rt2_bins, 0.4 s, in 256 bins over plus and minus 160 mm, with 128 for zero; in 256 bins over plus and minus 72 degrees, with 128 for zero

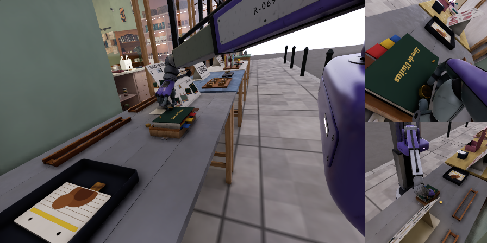R 672 -247 863, 0 0 -100, -14 99 0, 15, tips 17 24 104, 17 72 106, 6 36 87, -8 31 79, -18 32 70. Base. Camera 176 306 1107, 57 -73 -39, -81 -57 -12

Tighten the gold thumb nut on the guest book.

0 128 129 127 128 128 128 234 129 132 128 129 123 128 128 128 128 128 128 128 128 128 128 128 128 128
